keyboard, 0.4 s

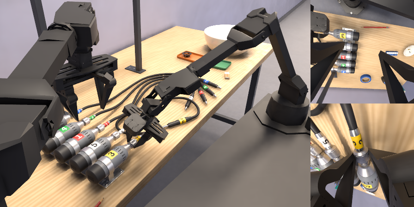R -74 563 677, -47 88 1, 76 41 -50, 24. L -147 329 510, -4 100 -2, -66 -4 -75, 66. Camera 613, 0 53 85, 100 0 0

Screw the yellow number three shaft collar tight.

R> a3 w1 k21 e2 l29 x5
